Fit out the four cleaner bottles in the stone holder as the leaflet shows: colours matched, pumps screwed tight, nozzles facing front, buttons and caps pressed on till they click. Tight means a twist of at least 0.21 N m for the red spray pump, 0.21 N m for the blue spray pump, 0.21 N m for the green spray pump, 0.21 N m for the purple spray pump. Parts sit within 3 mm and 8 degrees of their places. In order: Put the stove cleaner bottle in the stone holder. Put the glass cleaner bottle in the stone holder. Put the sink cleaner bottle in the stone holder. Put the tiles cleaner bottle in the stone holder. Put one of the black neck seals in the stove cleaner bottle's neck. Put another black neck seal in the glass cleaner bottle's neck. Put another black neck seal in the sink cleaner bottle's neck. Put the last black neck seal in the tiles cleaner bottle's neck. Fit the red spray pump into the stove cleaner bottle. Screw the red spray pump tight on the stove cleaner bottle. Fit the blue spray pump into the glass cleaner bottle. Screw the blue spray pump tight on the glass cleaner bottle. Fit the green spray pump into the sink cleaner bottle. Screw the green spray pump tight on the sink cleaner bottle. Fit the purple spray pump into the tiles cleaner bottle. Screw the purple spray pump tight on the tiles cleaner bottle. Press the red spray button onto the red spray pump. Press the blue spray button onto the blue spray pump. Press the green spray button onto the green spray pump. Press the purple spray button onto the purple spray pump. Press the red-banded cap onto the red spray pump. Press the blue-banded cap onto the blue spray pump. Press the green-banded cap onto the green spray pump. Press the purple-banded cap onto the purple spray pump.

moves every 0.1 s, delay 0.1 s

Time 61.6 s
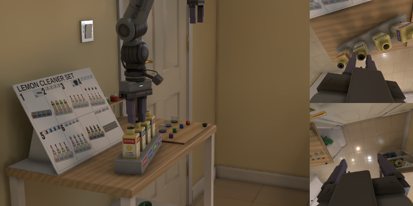C513 R550531841500600500543500590094e614429856 L482597614500600500576500565031e508460590

L513478521500501500500
L522483535500502500503
L527492544500503500500
L529500546500503500500
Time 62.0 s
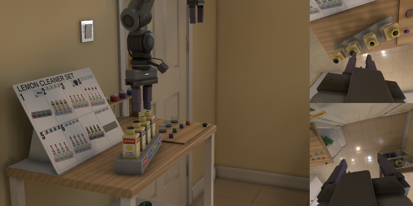C513 R550532841500600500543500590094e614429856 L489589626500600500577500563031e510457589

L529505547
L528508546500502500500e480522515
L528511546500503499500
L526512546500503500500
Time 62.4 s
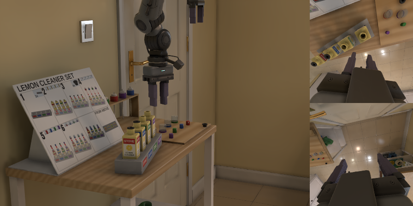C513 R550532841500600500543500590094e614429856 L503591646500600500580500560034e502467595

L529514545500503500500
L529514545501503500500
L528515545e481537535
L527515544500502500500e482538541
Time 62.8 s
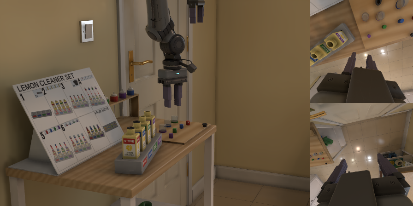C513 R550531841500600500543500590094e614429856 L516597665500600500582500557034e493483609

L527514545500503500500
L528515545500503500500
L528515544500503500500
L527515545500503500500e502537549
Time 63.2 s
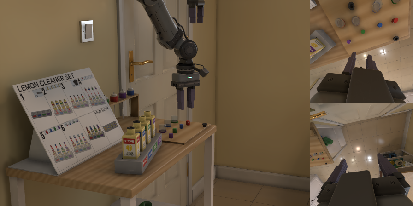C513 R550531841500600500543500590094e614429856 L528604685500600500585500553034e491500628

L527516544500503500500e506534550
L527518544500502500500e511532548
L525521540500502499500e515528544
L521523534500502500500e516523538
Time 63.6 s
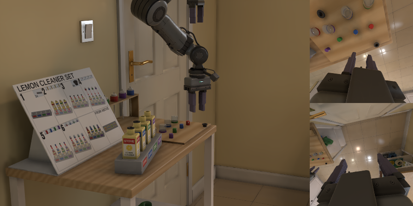C513 R550531841500600500543500590094e614429856 L542613706500600500587500550034e496514649

L514522522
L507518511500501500500
L502510504
hold
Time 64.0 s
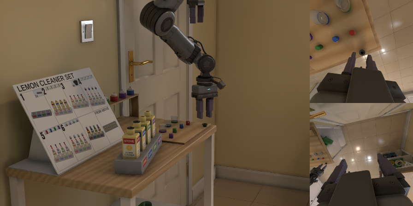C513 R550531841500600500543500590094e614429856 L546621712500600500587500549034e500519657

L500500500
hold
hold
hold
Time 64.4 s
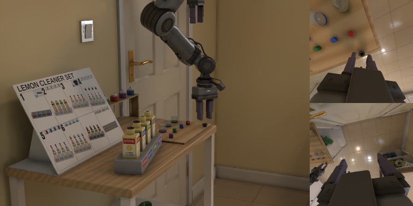C513 R550531841500600500543500590094e614429856 L546621713500600500588500548034e500519657

L501507500
L501514501
L501515501
L500511500
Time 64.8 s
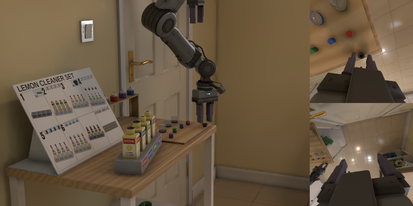C513 R550531841500600500544500590094e614429856 L547626713500600500587500548034e501520659

L500506499
L500502500
hold
L500500500500500500479
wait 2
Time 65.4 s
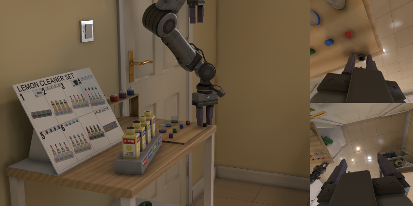C513 R550531841500600500543500590094e614429856 L547627713500600500587500548034e502521659

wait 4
L500500500500500500491
hold
hold
L498489498
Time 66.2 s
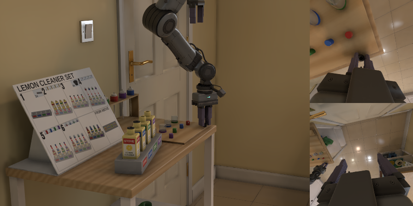C513 R550531841500600500543500590094e614429856 L547627713500600500587500548021e502521659

L495478493e490491488
L487472482e484485479
L480470473e481479469
L476472466e481474462
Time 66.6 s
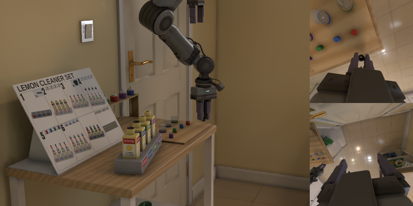C513 R550531841500600500543500590094e614429856 L541616706500600500588500548021e495514650

L473475462e483470459
L472479460e486468457
L471481459e490466456
L471483459e495464456
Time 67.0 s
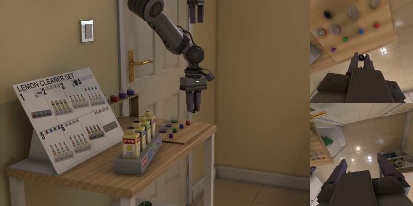C513 R550532841500600500543500590094e614429856 L529606689500600500587500548021e489500631

L470484459e500462457
L470485459
L470485459
L471485458
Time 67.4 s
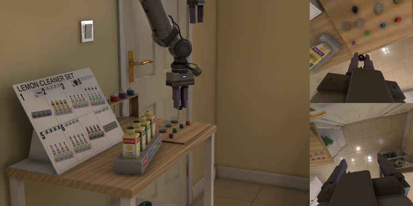C513 R550531841500600500543500590094e614429856 L517600673500600500588500548021e490484613

L471485458
L470486459
L470486459
L470486458
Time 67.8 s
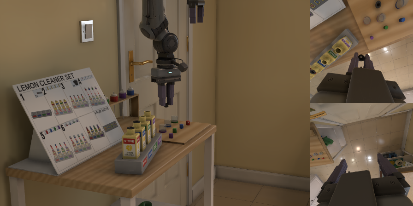C513 R550531841500600500543500590094e614429856 L501592653500600500588500548021e498469598

L470488458
L472493461
L475499465
L482506475
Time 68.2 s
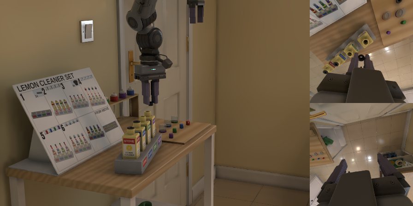C513 R550531841500600500543500590094e614429856 L489589636500600500588500548021e505461592

L490511486
L496509495
hold
hold
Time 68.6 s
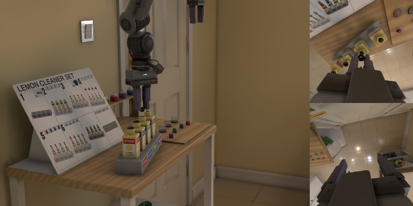C513 R550531841500600500543500590094e614429856 L486592633500600500588500548021e505462592

hold
L501506501
L501511501
L501511501
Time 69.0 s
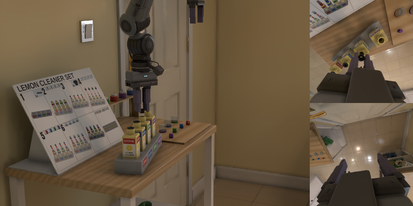C513 R550531841500600500543500590094e614429856 L486595633500600500588500548021e504463593

L499508501
L499506500
L500505500
hold
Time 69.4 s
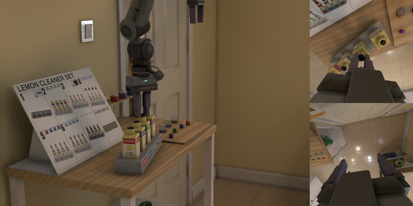C513 R550531841500600500543500590094e614429856 L486598633500600500588500548021e502465594

L500501500
hold
hold
L500500500500500500511
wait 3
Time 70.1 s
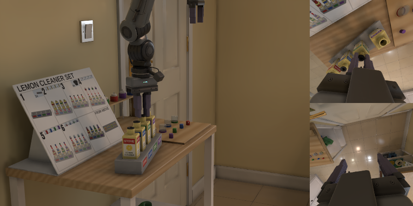C513 R550531841500600500543500590094e614429856 L486598633500600500588500548032e502465594

hold
hold
L500494502
L500485504
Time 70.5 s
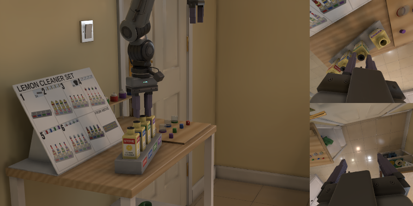C513 R550531841500600500543500590094e614429856 L486597633500600500588500548032e503465594

L501480514500498500500
L503482529500497499500
L503489542500497500503e484507512
L504499548500496500500e475515521
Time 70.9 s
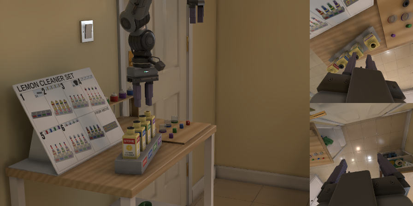C513 R550532841500600500543500590094e614429856 L487590645500600500586500551032e501464596

L504506549500496500500
L505512549500496500500
L504515548500496500500
L504517548500496499500
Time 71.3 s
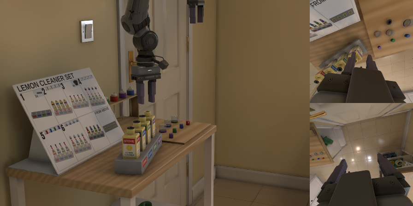C513 R550531841500600500543500590094e614429856 L490594666500600500582500557035e489475609

L504518547500496500500
L505520546500496500500e482526542
L504523544500496500500
L502526543500496500500
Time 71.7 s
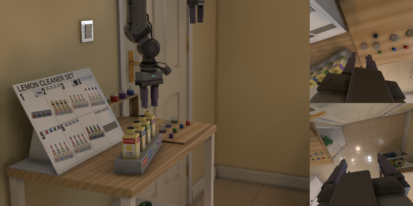C513 R550531841500600500543500590094e614429856 L492603687500600500579500562035e482487628

L504530537500497500500
L503533529501498500500
L502530519
L501523509500499500500
